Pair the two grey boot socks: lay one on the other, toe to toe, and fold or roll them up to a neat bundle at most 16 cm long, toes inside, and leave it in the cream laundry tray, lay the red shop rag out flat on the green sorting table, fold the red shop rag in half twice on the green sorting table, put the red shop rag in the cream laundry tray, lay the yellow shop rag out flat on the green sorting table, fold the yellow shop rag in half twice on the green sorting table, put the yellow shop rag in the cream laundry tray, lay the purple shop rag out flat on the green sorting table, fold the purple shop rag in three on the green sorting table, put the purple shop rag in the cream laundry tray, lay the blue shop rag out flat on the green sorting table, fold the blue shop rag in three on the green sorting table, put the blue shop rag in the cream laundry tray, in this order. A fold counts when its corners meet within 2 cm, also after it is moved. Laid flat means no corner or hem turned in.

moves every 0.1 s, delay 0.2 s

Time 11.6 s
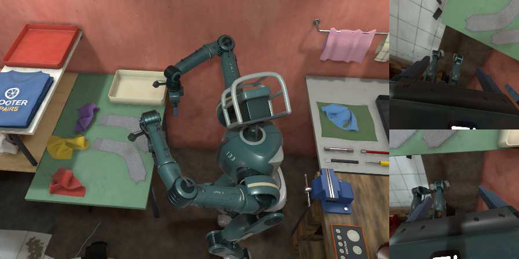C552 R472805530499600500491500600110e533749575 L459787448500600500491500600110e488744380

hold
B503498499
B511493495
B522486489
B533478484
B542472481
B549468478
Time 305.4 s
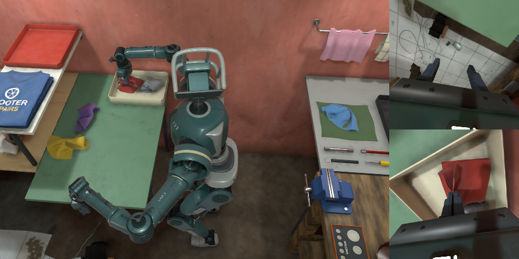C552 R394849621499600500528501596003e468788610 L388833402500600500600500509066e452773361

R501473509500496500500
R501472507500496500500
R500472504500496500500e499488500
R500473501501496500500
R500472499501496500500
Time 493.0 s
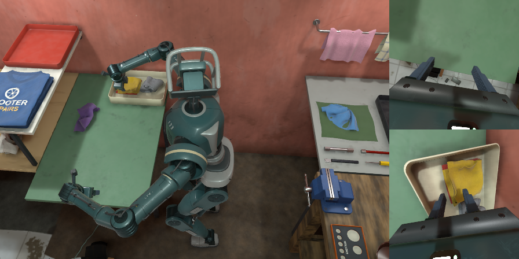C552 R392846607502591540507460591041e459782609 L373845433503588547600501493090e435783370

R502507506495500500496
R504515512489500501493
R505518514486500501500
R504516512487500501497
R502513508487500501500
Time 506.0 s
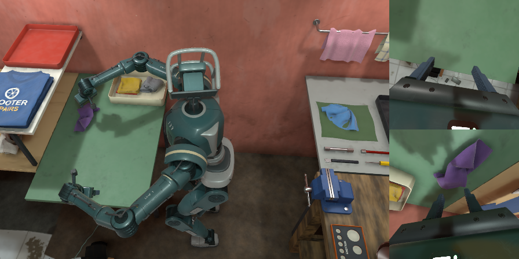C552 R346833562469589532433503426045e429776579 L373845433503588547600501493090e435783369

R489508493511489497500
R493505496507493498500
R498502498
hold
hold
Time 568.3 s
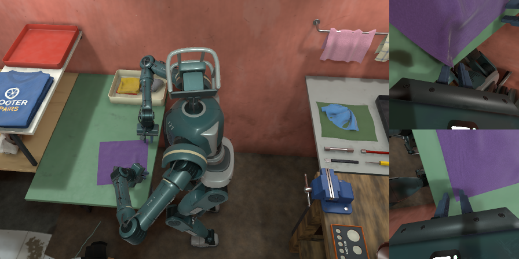C552 R433863517491600498400491499024e437791590 L437860464540579547552438559019e440801369

R509501499501500495500 L509499492
R507500500501500496503 L508498493500500501503
R506494501 L507492494498503505500
R505487501500499499500 L506484495496506509503e498487498
R504481501 L504478496495508511500
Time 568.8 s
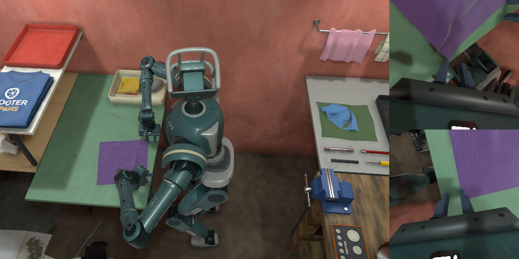C552 R437863517499600500400499499027e437791590 L442859460540579546553439559027e444800365

R503478500500498500504 L503476497495509511500
R501479499 L500479499494510511500
R499482499 L498483501494512510500
R497484498500499500500e497486497 L497486503494513509500
R495484497500498500500e497488497 L496486503495514509503
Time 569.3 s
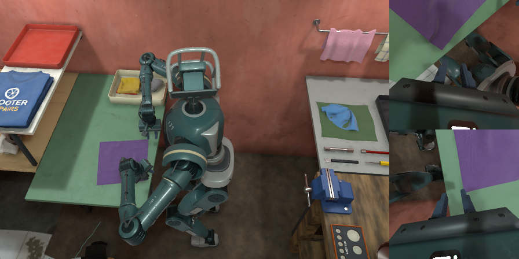C552 R439853517500600500400500497031e437786591 L443848458529590532573458554030e441793366

R494485496500498500500e497491496 L493486504495514510500
R492486495500498500503e496491496 L491487506494513510500
R491487494 L490489507494513509500
R489487493500499500500 L488490508494513509503
R487487492500498500500 L486492509495514509500
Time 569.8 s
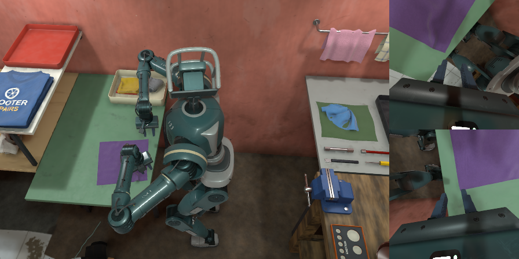C552 R436845515500600500400500493034e435780589 L440841460518597515590477537033e430789375

R486488492500498500503 L484493511495514510500
R484489492500498500500 L482495512494513510500
R484491492 L483496512494512509500
R490495494 L488498508497508506500
R497498497
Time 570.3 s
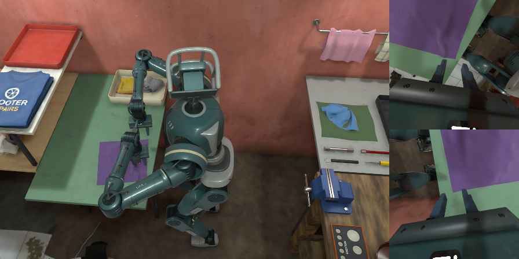C552 R429838511500600500400500490037e432777585 L432838465503600502599497515036e420784388

L500500500500500500500
hold
hold
hold
R502519501 L504518504500500501500
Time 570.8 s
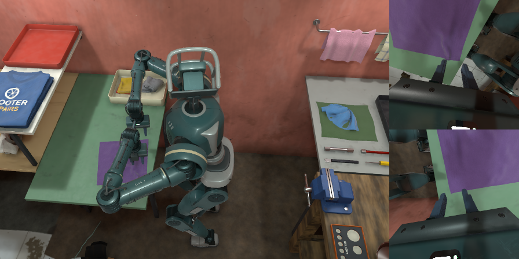C552 R427837509500600499400500490037e431776584 L430837467500600500599500510036e418783392

R505536501500500501500 L507536508
R506541501500500502500 L508541508500500501500e497521512
R505536501 L507536507500500502500e497516511
R504530500500500502500 L506530505500500502500e499517509
R502524500499500502500 L504524503500501502500e500514506
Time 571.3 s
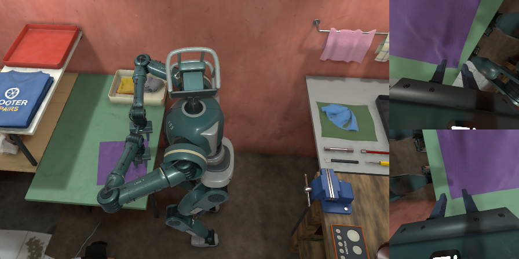C552 R429851510498600500400498490037e431783584 L432851469498600500599502510036e417789396

R501518500 L502519501
R500514500 L500515500
R500511500 L500512500
R500510500 L500509500
R500508500e499501498 L500508500
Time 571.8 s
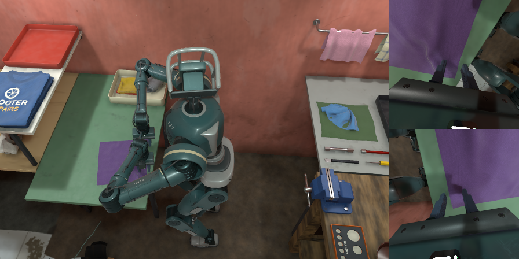C552 R430862510496600499401496490037e432790583 L434862471496600500599504509036e417796399

R499507500 L500507500
hold
R499503500500500500494 L499502500500500500496
R498503500500500501500 L498502500
R496503500500501502492 L496502500500499501493
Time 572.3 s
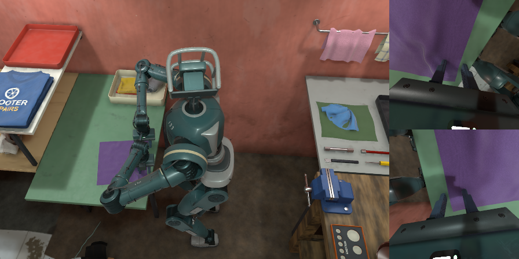C552 R430865510497600499401497490037e431791583 L434865471496600500600504509036e417798399

R495503500 L494502500500499502500
R493503500500500502494 L493502499500499502494
R492503499 L492502499
R493503500500501502494 L493502499499500502494
R491503500500501503500 L493502499499500503500
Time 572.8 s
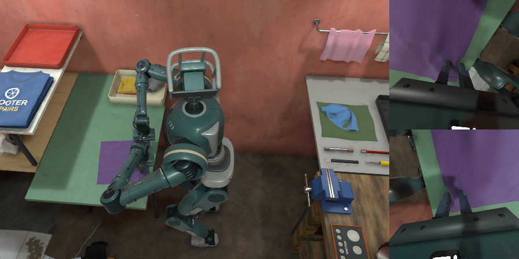C552 R429865510496600499401496490022e431791583 L433865471496600500599504509021e417798398

R493503500500501503494 L494502500500500503495
R492503500500501503500 L492502499500499503500
R493503500500500503497 L492502499500499504496
R492503500500500505500 L492502499499500505500
R494503500500500505495 L493502499499500505495
